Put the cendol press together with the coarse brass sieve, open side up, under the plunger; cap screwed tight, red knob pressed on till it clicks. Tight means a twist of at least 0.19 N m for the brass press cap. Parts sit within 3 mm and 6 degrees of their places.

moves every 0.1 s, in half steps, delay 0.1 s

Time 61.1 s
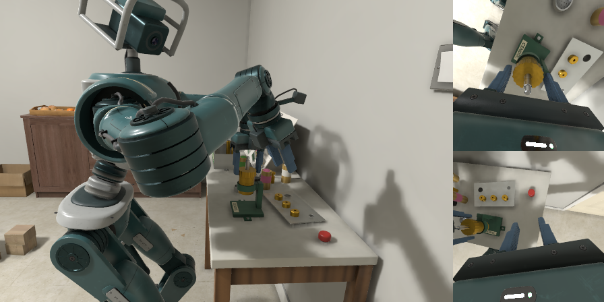C515 R535549405544586524546501411040e483520325 L520574458501600501592499538067e508525532

L500502500498492501500
L500500500500456500500
L500500500501418502500
L500500500501400502500
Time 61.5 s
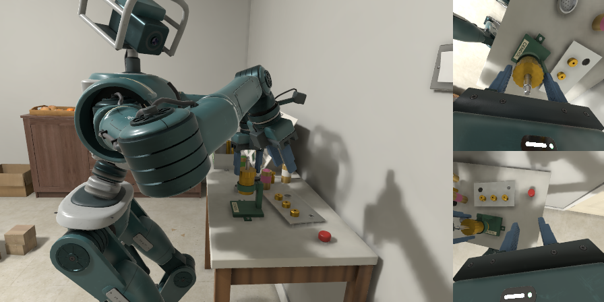C515 R535549405544586524546501411040e483520325 L520574458500600500589500545065e507525533

L500500500501396502500
L500500500501396502500
L500500500501398504500
L500500500503396503500
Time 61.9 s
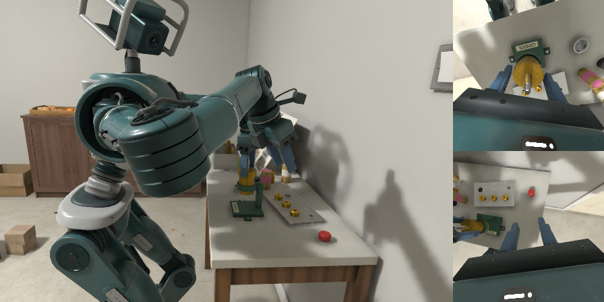C515 R535549405544586524546501411040e483520325 L520574458500600499527500596065e507525533

L500500500503396501500
L500500500501396502500
L500500500501396502500e499492503
L500500500501396502500
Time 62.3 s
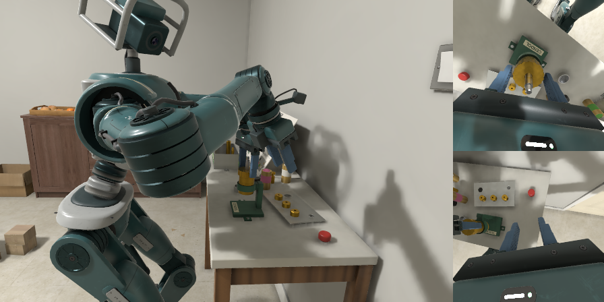C515 R535549405544586524546501411040e483520325 L520574458500600500460500592065e507525533

L500500500503396501500
L500500500503396501500
L500500500501396502500
L500500500501394502500
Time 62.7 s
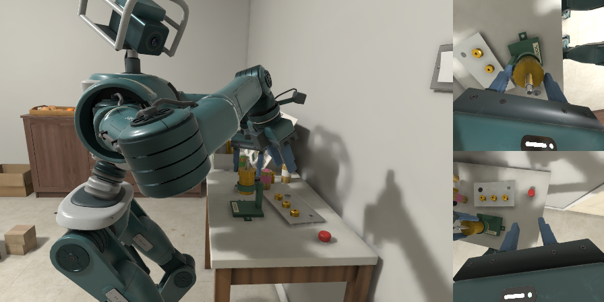C515 R535549405544586524546501411040e483521325 L520574458500600500404500528065e507523532

L500500500503396501500
L500500500503396501500
L500500500501396502500
L500500500501396502500
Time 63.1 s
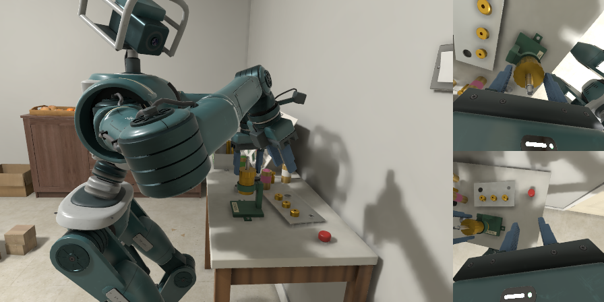C515 R535549405544586524546501411040e483521325 L520574458500600500412500452065e507523532

L500500500503398501500
L500500500503398501500
L500500500501396502500
L500500500501396502500
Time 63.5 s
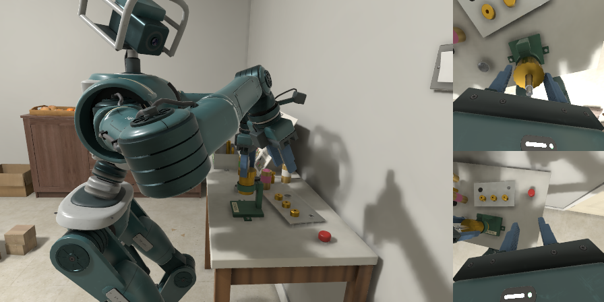C515 R535549405544586524546501411040e483521325 L520574458500600500471500404065e507522533

L498500501503396501500
L499500498503398501500
L499500498501404502500
L500500500501438502500
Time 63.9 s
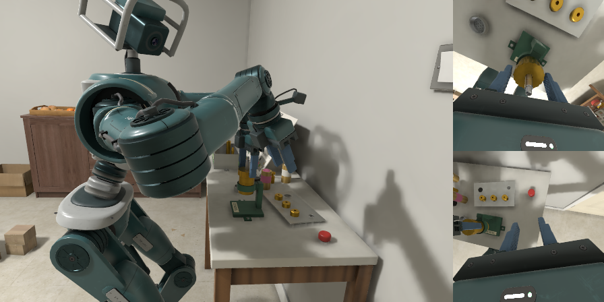C515 R535549405544586524546501411040e483521325 L520574458500600500538500408065e507521532

hold
hold
L500500500500500500482
hold
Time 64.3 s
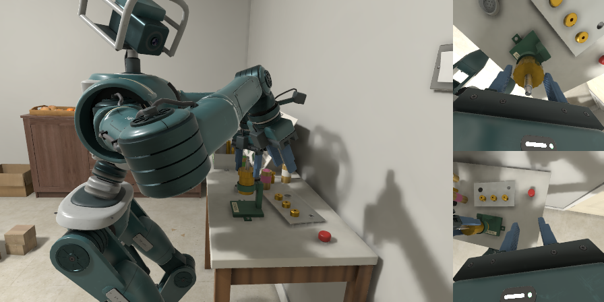C515 R535549405544586524546501411040e483521325 L520574458500600500569500428065e507521533

hold
hold
L500500500500508500500
L500500500499544498500
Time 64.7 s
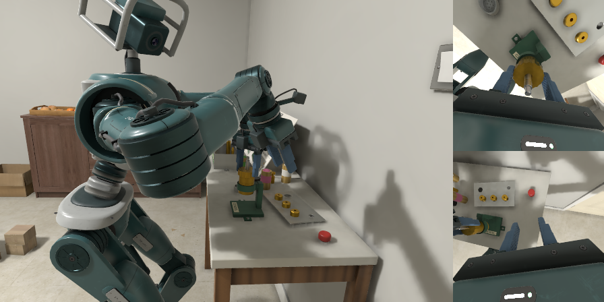C515 R535549405544586524546501411040e483521325 L520574458500600500569500428057e507521533

L500500500499582498500
L500500500497600499500e500498500
L500500500497604497500
L500500500497604497500
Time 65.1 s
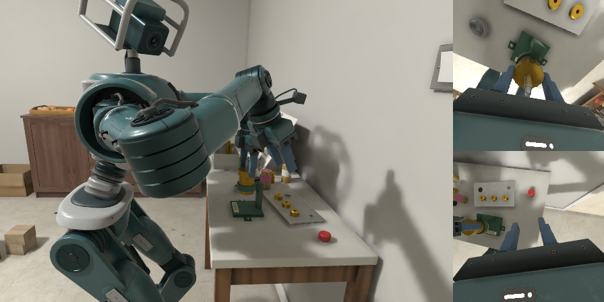C515 R536549405544586524546501411040e483520325 L520574458499600501526501403057e507521532

L500500500495602498500
L500500500495604498500
L500498500493604498500
L500498500494604500500
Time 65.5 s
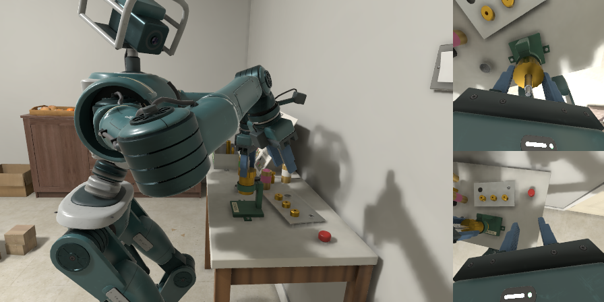C515 R535549405544586524546501411040e483520325 L520574458500600502450502414057e508522532

L500498500494604500500
L500498500494604502500
L500498500496604501500
L500498500496602501500
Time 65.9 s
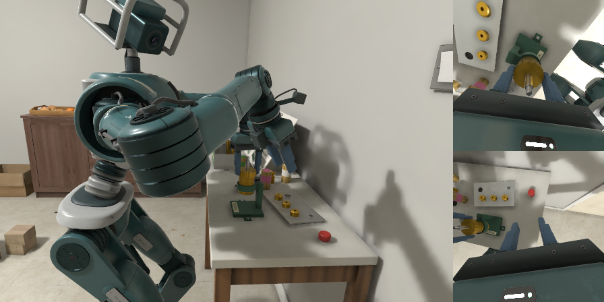C515 R535549405544586524546501411040e483520325 L520574458501600501403501474057e508523532

L501498502496602501500
L501498502496604501500
L501498502498604501500
L501498502497604499500
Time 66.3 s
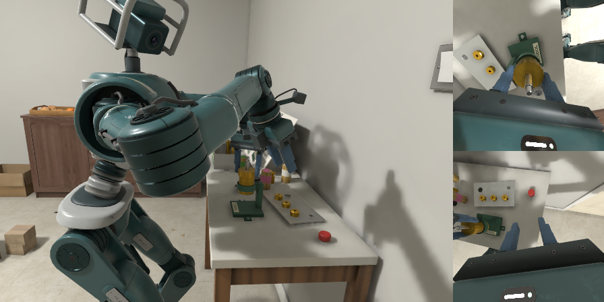C515 R535549405544586524546501411040e483520325 L520574458501600500409500541057e507524533

L501498502497604499500e498494501
L501498502497604497500
L501498502497604497500
L501498502497602497500
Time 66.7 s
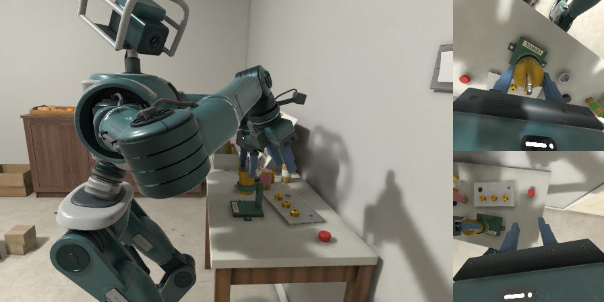C515 R535550405544586524546501411040e483521325 L520574458499600501473499596056e508524532

L501498502495602498500
L501498502495606498500
L500496500493604498500
L500496500494604500500
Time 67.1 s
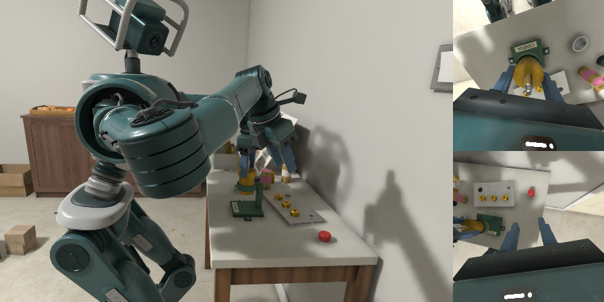C515 R535549405544586524546501411040e483521325 L520574458500600502548498587056e508525532

L501496502494598500500
L501496502496562501500
L501496502496522501500
hold
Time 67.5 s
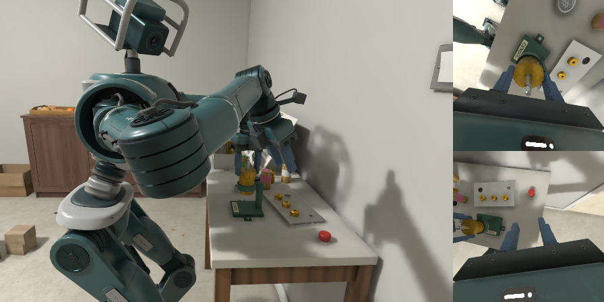C515 R535549405544586524546501411040e483521325 L520574458501600501591499540056e508525532

hold
L501496502499498503510
L501496502499498503509
hold
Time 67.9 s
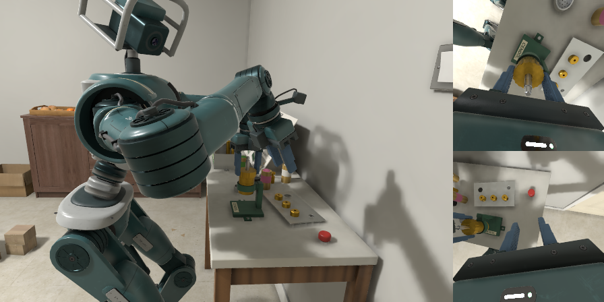C515 R535549405544586524546501411040e483521325 L520574458501600501592499539056e508526532

hold
L499502498498492501500
L499502498501456502500
L500500500501418502500
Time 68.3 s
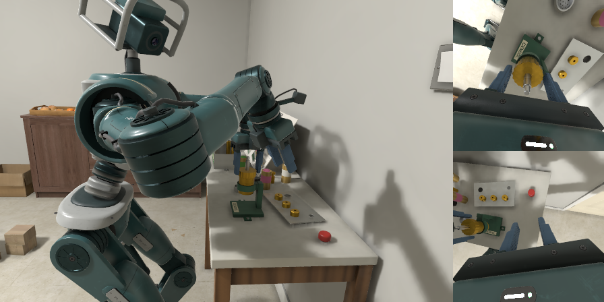C515 R535549405544586524546501411040e483521325 L520574458500600500592500540065e507526533

L500500500501400502500
L500500500501396502500e499490498
L500500500503396501500
L500498500503398501500
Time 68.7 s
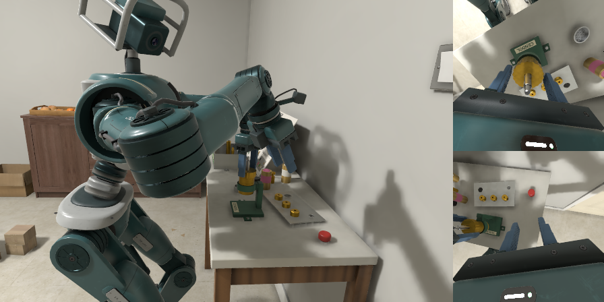C515 R535549405544586524546501411040e483520325 L520574458500600499553500585065e507525533

L498500501501396502500
L500500500501396502500
L500500500501398502500
L500500500501398502500
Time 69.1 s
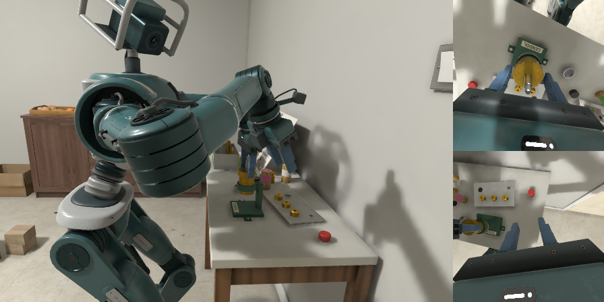C515 R535549405544586524546501411040e483520325 L520574458500600500468500595065e507524533

L500500500501396502500
L500500500501396502500
L500500500503394501500
L500500500503396501500
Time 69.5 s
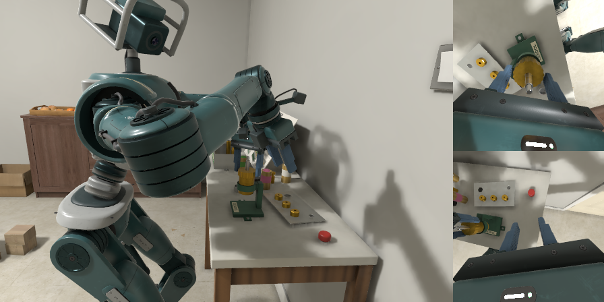C515 R535549405544586524546501411040e483520325 L520574458500600500411500546065e507524533

L500500500501396502500
L500500500501396502500
L500500500501396502500
L500500500501398502500
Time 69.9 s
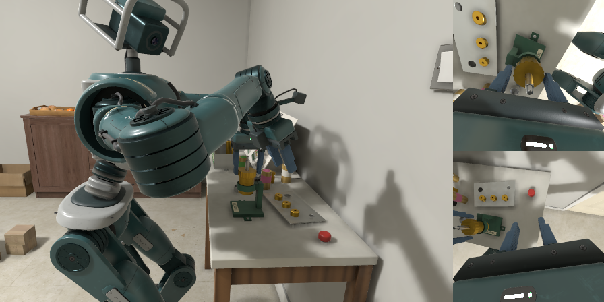C515 R535549405544586524546501411040e483520325 L520574458500600500402500479065e507523533

L500500500503398501500
L500500500503396501500
L500500500501396502500
L500500500501396502500
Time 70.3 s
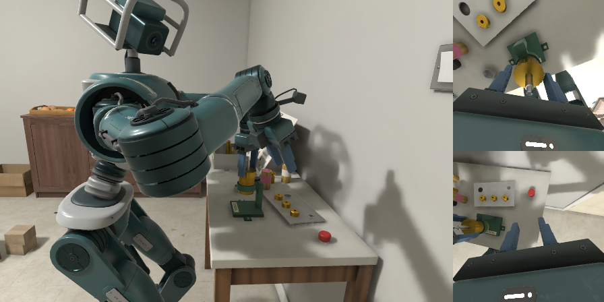C515 R535549405544586524546501411040e483520325 L520574458500600500446500416065e507523533

L500500500503396501500e500490500
L500500500503398501500
L500500500501396502500
L500500500501402502500
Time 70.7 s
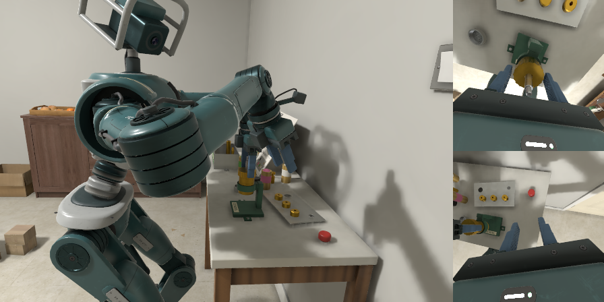C515 R535549405544586524546501411040e483520325 L520574458501600500530500405065e507521533

L500500500501438502500
hold
hold
L500500500500500500482
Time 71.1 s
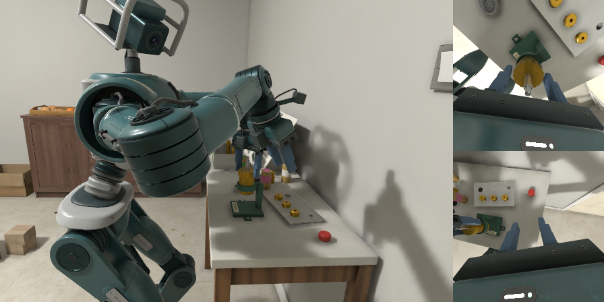C515 R535549405544586524546501411040e483520325 L520574458500600500570500428065e507521533

hold
hold
hold
L500500500500508500500
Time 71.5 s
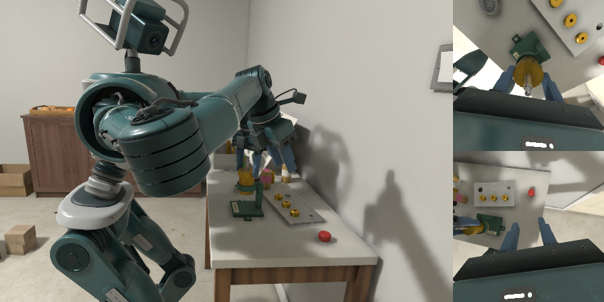C515 R535549405544586524546501411040e483520325 L520574458500600500570500428057e507521533

L500500500500542500500
L500500500499580498500
L498500501497598499500
L498500501497600499500
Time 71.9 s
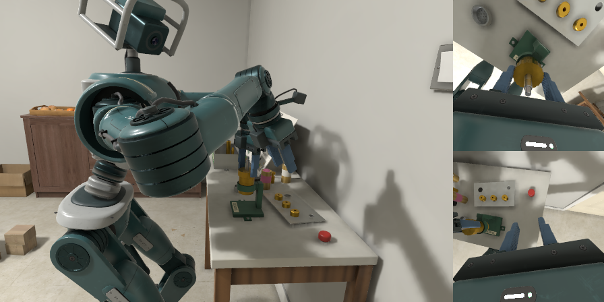C515 R536549405544586524546501411040e483520325 L520574458500600500544500410057e507521532

L498500501497602497500
L498498501495602498500
L498498501496602499500
L498498501496604499500e498496505
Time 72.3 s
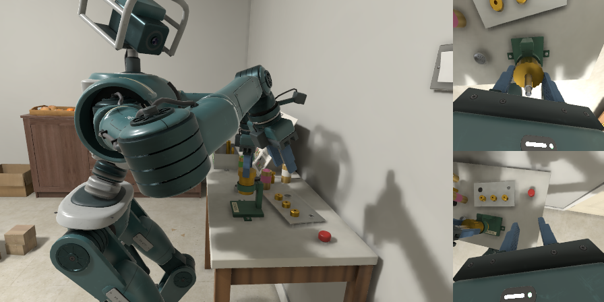C515 R536549405544586524546501411040e483520325 L520574458500600501471501404057e508522532

L498498501496602499500
L499498503496602499500
L499498503496600501500
L499498503498602501500
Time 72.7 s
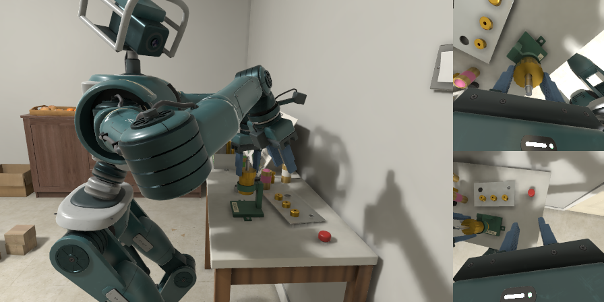C515 R535549405544586524546501411040e483521325 L520574458501600501417501444057e507522532

L499498503498602501500
L501498502498602501500
L501498502497602499500
L501498502497600499500
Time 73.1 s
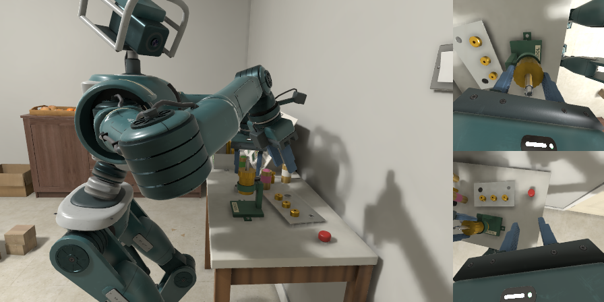C515 R535549405544586524546501411040e483521325 L520574458500600500403500526057e507524532

L501498502497602499500
L501498502497600497500e499494503
L501498502497602497500
L501498502495602498500
